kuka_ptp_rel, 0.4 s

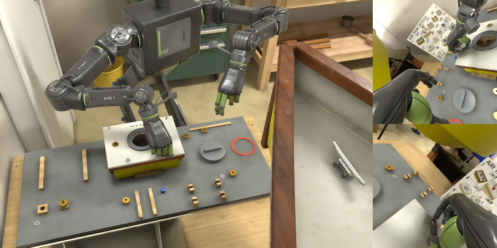R joints 63 68 -61 122 53 -77 57, 471 -288 124, 0 0 -100, 100 -8 0, 5, tips 18 32 107, 18 60 108, 6 44 67, -10 42 60, -21 41 55. L joints 101 22 -84 92 91 -63 15, 492 -45 251, 1 0 -100, -53 85 0, 78, tips 15 0 125, 24 -93 126, 7 -93 125, -10 -40 66, -21 -39 60. Torso joints 377. Base. Camera 1205 -706 1095, -58 41 -70, 57 82 1

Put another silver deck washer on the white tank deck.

R: PTP_REL {A1 -0.46, A2 -0.15, A3 -0.22, A4 -0.07, A5 -0.59, A6 0.35, A7 0.26}
R: GRIP(0.0)
L: GRIP(77.9)
